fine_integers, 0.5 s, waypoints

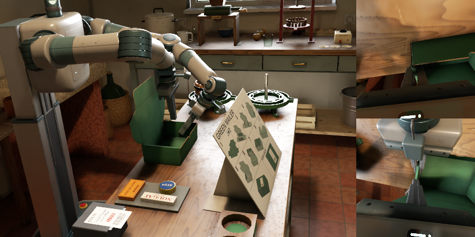R 519 -30 104, 4 17 -98, -19 -97 -18, 0. L 556 -33 38, -58 12 -81, -20 -98 0, 9. Base. Camera 784 -1560 747, -15 91 -39, 99 13 -7
51949,-3044,10442,-29523,2889,-303,0,55613,-3339,3800,-29152,2866,9484,879,0,0,0

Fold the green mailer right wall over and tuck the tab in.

51894,-3056,7186,-29529,2892,-288,0,55581,-3414,3851,-29187,2888,9400,830,-6,-9,-9
